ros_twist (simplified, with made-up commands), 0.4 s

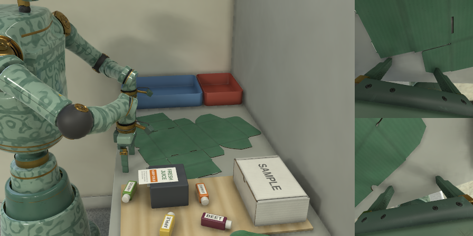R 404 -90 12, -1 0 -100, 0 -100 0, 110. L 357 211 14, 1 -2 -100, 0 -100 2, 110. Base. Camera 668 -1239 714, -7 91 -42, 100 7 -1

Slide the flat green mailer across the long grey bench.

right_twist: {linear: {x: 0.000, y: 0.000, z: 0.000}, angular: {x: 0.00, y: 0.00, z: 0.00}}
right_gripper: {position: 0.110}
left_twist: {linear: {x: 0.000, y: 0.000, z: 0.000}, angular: {x: 0.00, y: 0.00, z: 0.00}}
left_gripper: {position: 0.110}
cmd_vel: {linear: {x: 0.000, y: -0.015}, angular: {z: 0.177}}
